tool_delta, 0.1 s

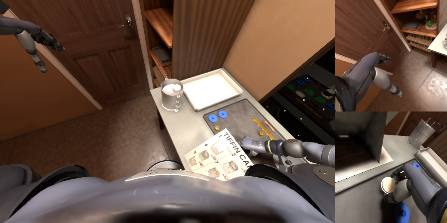R 396 651 120, -10 99 -12, -83 -1 55, 40, tips 15 9 124, 15 84 125, 6 44 74, -10 41 66, -21 39 60. L -403 242 360, 0 100 0, 1 0 -100, 96, tips 15 12 123, 21 -106 124, 4 -106 125, -13 -107 122, -28 -104 102. Base. Camera 1484, 0 86 51, 100 0 0

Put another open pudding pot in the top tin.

R500500500501500500495t500504500i500495500m500500499r500500499l500500500 L499500500 B500500500
